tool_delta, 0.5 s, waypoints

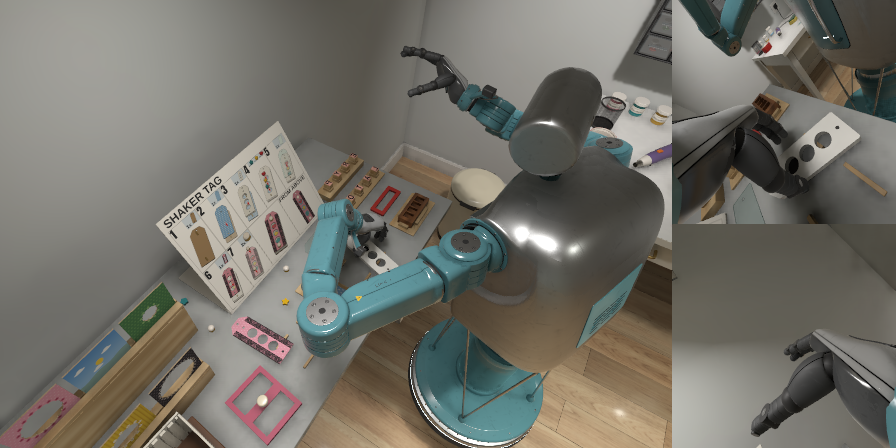R 173 552 884, -100 -5 -7, -5 -33 94, 96, tips 15 -12 123, 21 106 124, 4 106 125. L 89 931 658, 0 100 0, -75 0 -66, 67, tips 15 -5 125, 21 -88 125, 4 -87 125. Base. Camera 975, 0 79 62, 100 0 0

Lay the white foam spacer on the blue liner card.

R500500500 L499501522501499500501t500499500i500500500m500500500 B500500500
